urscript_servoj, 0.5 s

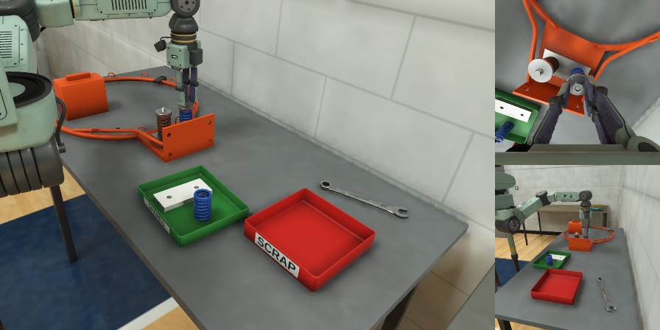R joints -78 111 86 95 69 91 -131, 681 241 133, 0 0 -100, 92 38 0, 25. Torso joints 608. Base. Camera 150 -565 536, 59 60 -54, 74 -67 7
servoj([-1.3687, 1.9334, 1.5046, 1.6655, 1.2009, 1.5941, -2.2791])
rq_move(201)
set_torso([0.608])
set_base([0.000, 0.000, 0.0000])

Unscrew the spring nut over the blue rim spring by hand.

servoj([-1.3523, 1.8376, 1.4212, 1.6604, 1.2869, 1.6926, -1.1619])
set_base([0.000, 0.000, -0.0004])
